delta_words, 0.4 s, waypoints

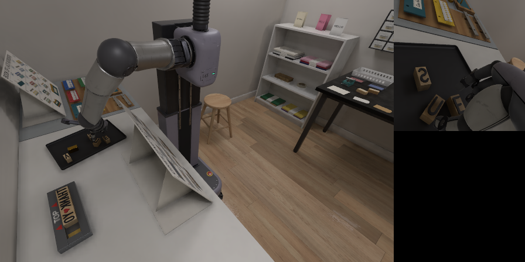R -420 554 634, -33 94 3, 8 0 100, 29, tips 13 11 104, 13 68 105, 6 37 62, -8 34 55. Base. Camera 1416, 3 63 78, 100 -4 0

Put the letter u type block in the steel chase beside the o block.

R left 11 down 23 tipaway 0 open 1t500500500i500500500m500500500r500500500 B500500500
